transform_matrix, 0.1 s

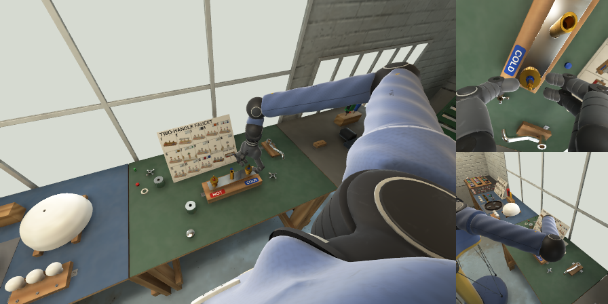R 562 -494 107, 1 0 -100, 97 23 1, 43, tips 0 -34 159, 15 32 160, -15 32 160. Base. Camera 122 -56 846, 58 -40 -71, -57 -82 0
matrix: -0.233 0.972 0.008 0.562 0.972 0.233 0.005 -0.494 0.003 0.009 -1.000 0.107; gripper: 0.043; thumb: 0.000 -0.034 0.159; index: 0.015 0.032 0.160; middle: -0.015 0.032 0.160
base: 0.000 0.000 0.000

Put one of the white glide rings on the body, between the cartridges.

matrix: -0.469 0.883 0.002 0.577 0.883 0.469 0.000 -0.508 -0.001 0.001 -1.000 0.116; gripper: 0.040; thumb: 0.000 -0.033 0.159; index: 0.015 0.031 0.160; middle: -0.015 0.032 0.161
